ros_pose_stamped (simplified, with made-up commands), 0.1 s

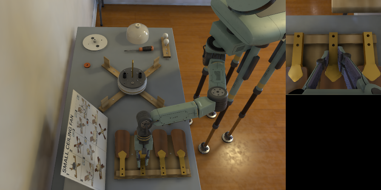R 814 365 812, 15 40 -91, 93 -36 0, 23. Base. Camera 1072 823 2042, -27 -54 -79, -92 39 5
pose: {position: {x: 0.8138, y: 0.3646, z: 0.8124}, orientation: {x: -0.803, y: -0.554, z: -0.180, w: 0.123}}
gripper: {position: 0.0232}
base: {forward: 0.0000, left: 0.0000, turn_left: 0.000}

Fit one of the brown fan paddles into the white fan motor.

pose: {position: {x: 0.8138, y: 0.3646, z: 0.8244}, orientation: {x: -0.803, y: -0.555, z: -0.179, w: 0.123}}
gripper: {position: 0.0115}
